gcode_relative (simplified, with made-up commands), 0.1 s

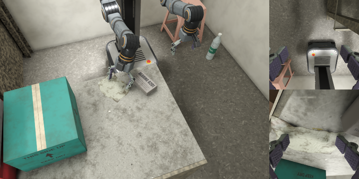R 661 -279 788, 21 -35 -91, 77 63 -6, 101. L 596 97 829, 0 0 -100, 0 -100 0, 106. Camera 1212 -388 1590, -52 18 -84, 32 95 1

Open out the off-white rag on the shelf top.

T1 G91 G1 X1.0 Y0.4 Z-0.4 A0.0 B0.0 C0.0 S99.9
